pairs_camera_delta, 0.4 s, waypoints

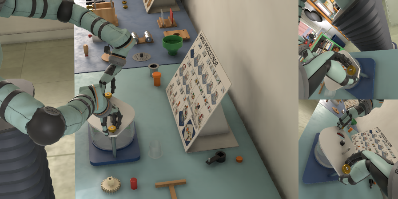R -125 97 1590, 4 85 52, 52 -46 72, 37, tips 13 15 104, 20 65 106, 5 64 105. L -149 -20 1766, 4 83 56, 53 -49 69, 37, tips 12 -15 104, 21 -64 105, 5 -65 105. Base. Camera 1082, -4 -84 -55

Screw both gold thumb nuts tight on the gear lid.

R: position x=+4 y=-2 z=-1 rotation rx=-0.7 ry=-35.5 rz=-22.5 grip=+2 thumb thumb_x=+0 thumb_y=-1 thumb_z=+0 index index_x=+0 index_y=+1 index_z=+0 middle middle_x=+0 middle_y=+1 middle_z=+0 | L: position x=+0 y=+0 z=+1 rotation rx=-2.3 ry=-35.6 rz=-23.5 grip=+1 thumb thumb_x=+0 thumb_y=+1 thumb_z=+0 index index_x=+0 index_y=-1 index_z=+0 middle middle_x=+0 middle_y=+1 middle_z=+0 | base forward=+0 left=+0 turn_left=+0.0
